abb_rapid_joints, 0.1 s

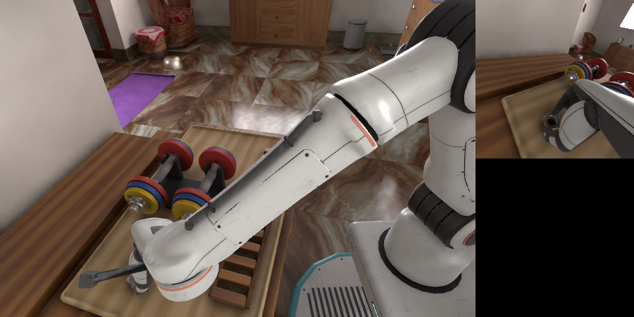R joints -16 21 108 -71 54 122, 697 41 30, 35 9 -93, 28 -96 1, 19, tips 22 37 176, 21 95 177, 9 61 92, -14 58 82, -31 58 75. Torso joints 362. Base. Camera 463 332 596, 2 -76 -65, -100 1 -4
MoveAbsJ [-15.8,20.9,107.6,-71.4,53.9,121.7], vmax, fine, tool0;
g_MoveTo 19.5;
Set_thumb [22.3,37.2,175.6];
Set_index [21.0,94.8,176.9];
Set_middle [9.5,61.2,92.1];
Set_ring [-14.2,58.0,82.2];
Set_little [-30.6,58.3,74.5];
Set_torso [362.0];
Set_base [0.0,0.0,0.0];

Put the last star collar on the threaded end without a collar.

MoveAbsJ [-15.9,21.1,107.7,-71.5,53.9,121.9], vmax, fine, tool0;
g_MoveTo 4.5;
Set_thumb [24.7,67.3,166.6];
Set_index [25.6,65.3,167.2];
Set_middle [9.5,63.2,90.1];
Set_ring [-14.2,60.0,80.2];
Set_little [-30.6,59.3,72.5];
